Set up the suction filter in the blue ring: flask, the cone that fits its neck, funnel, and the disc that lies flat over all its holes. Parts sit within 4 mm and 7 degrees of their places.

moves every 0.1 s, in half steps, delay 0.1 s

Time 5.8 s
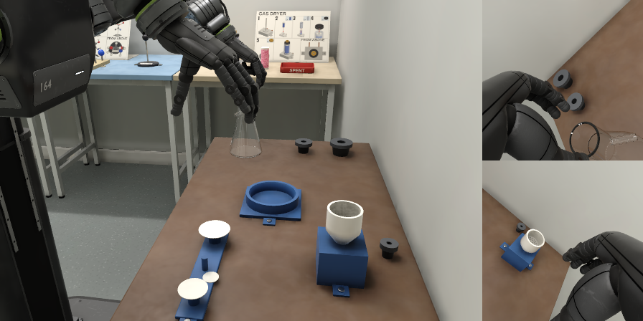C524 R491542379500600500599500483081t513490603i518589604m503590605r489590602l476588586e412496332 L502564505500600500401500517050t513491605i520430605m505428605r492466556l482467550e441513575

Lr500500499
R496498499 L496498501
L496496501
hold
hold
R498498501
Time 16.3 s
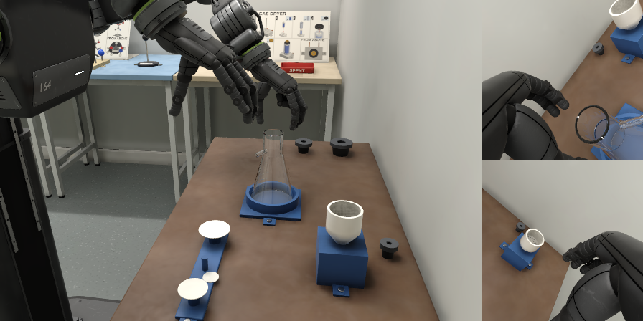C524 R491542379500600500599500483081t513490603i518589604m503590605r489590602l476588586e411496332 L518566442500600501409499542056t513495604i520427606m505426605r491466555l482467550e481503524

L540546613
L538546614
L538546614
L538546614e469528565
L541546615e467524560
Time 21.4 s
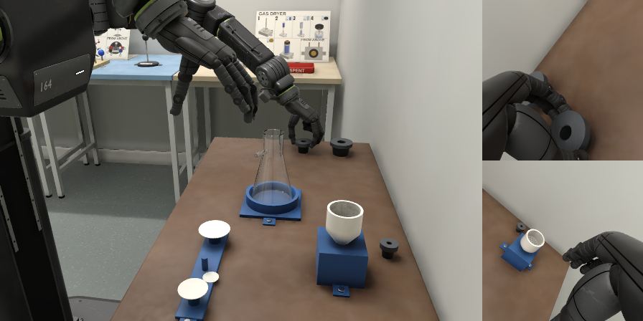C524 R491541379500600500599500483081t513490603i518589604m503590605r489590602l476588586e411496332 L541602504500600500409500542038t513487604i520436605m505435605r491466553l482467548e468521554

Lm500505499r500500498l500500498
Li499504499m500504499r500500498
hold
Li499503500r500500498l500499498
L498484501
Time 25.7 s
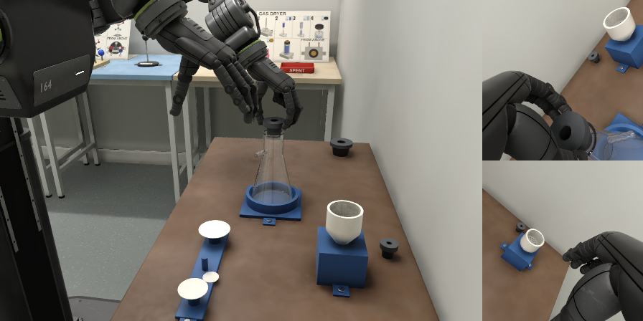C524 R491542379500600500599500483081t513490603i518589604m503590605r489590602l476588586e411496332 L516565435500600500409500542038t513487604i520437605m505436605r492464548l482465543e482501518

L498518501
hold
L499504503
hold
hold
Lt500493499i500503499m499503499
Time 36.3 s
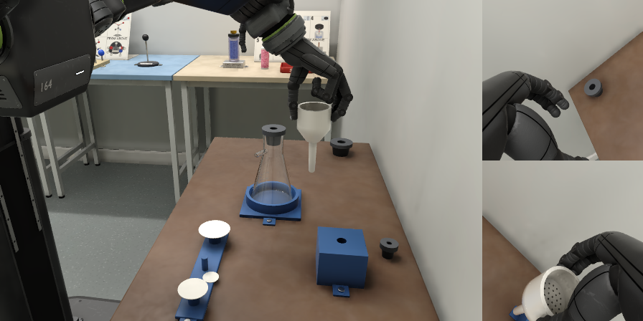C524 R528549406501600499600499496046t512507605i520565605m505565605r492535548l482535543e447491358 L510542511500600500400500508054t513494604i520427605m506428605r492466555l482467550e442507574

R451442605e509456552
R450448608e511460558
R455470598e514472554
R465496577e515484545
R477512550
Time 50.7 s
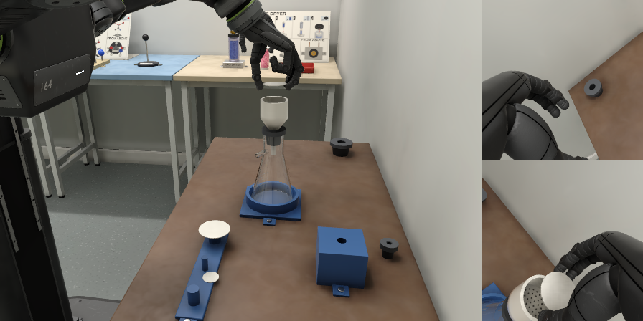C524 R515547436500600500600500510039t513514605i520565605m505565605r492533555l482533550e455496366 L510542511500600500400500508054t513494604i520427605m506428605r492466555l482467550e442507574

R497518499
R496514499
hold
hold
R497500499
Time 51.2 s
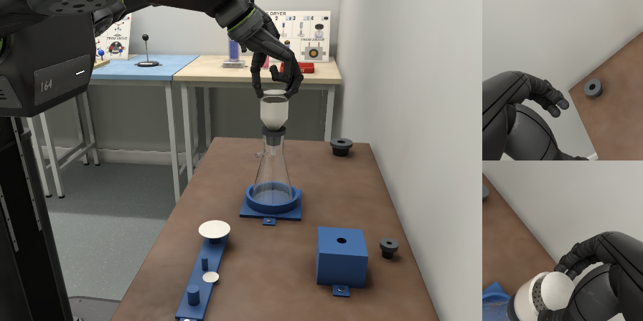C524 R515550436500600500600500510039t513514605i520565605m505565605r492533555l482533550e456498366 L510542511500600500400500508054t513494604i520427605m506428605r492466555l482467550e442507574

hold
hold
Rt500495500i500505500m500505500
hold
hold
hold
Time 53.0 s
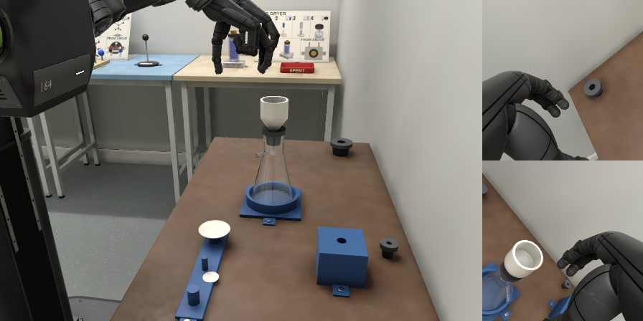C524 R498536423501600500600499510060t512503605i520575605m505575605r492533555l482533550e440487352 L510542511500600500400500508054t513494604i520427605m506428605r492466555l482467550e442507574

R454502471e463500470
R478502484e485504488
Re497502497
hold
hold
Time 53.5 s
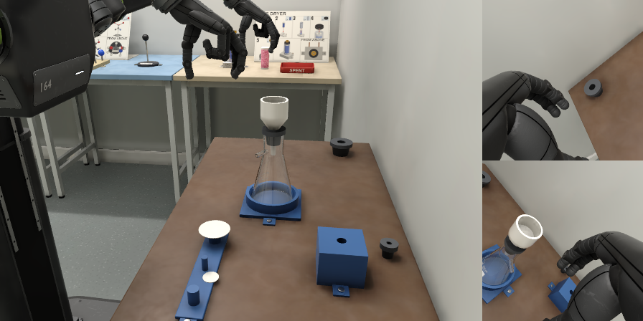C524 R489537416501600500600499509060t512503605i520575605m505575605r492533555l482533550e432487345 L510542511500600500400500508054t513494604i520427605m506428605r492466555l482467550e442507573

hold
hold
hold
hold
hold
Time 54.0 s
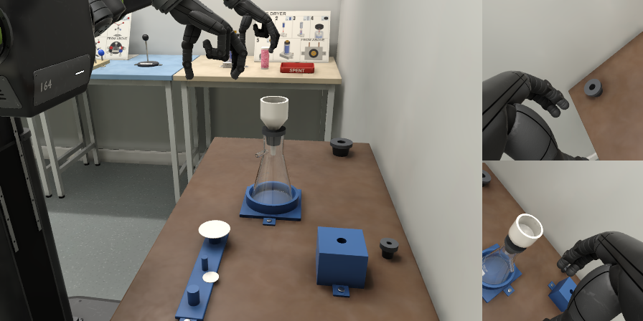C524 R488537416500600500600500509060t512503605i520575605m505575605r492533555l482533550e432487345 L510542511500600500400500508054t513494604i520427605m506428605r492466555l482467550e442507573

hold
hold
hold
hold
hold
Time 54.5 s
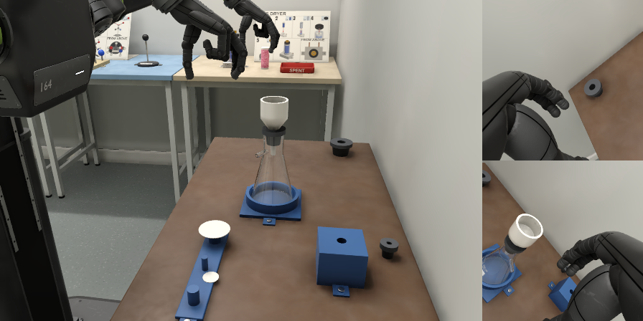C524 R489537416500600500600500510060t512503605i520575605m505575605r492533555l482533550e432487345 L510542511500600500400500508054t513494604i520427605m506428605r492466555l482467550e442507573

done
